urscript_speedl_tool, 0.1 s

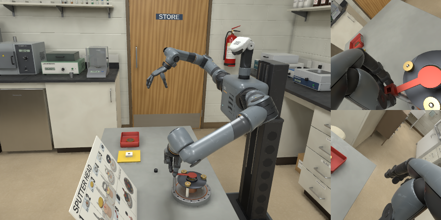R -47 391 1618, -1 100 1, -99 0 -10, 96, tips 17 -13 122, 29 106 123, 6 107 125, -18 107 121. L 45 565 885, -6 100 2, 16 3 -99, 11, tips 16 -29 124, 25 -59 125, 6 -55 125, -14 -43 56. Base. Camera 681, 1 33 95, 100 -2 0

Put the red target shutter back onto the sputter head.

speedl(in_tool([0.000, 0.000, 0.000, 0.00, 0.00, 0.00]), a=5) # right
rq_move(0) # right
set_thumb([0.000, 0.000, 0.000]) # right
set_index([0.000, 0.000, 0.000]) # right
set_middle([0.000, 0.000, 0.000]) # right
set_ring([0.000, 0.000, 0.000]) # right
speedl(in_tool([0.004, 0.004, 0.011, 0.03, -0.05, 0.00]), a=5) # left
rq_move(255) # left
set_thumb([0.000, 0.000, 0.000]) # left
set_index([0.000, 0.000, 0.000]) # left
set_middle([0.000, 0.000, 0.000]) # left
set_ring([0.000, 0.000, 0.000]) # left
set_base([0.000, 0.000, 0.00])
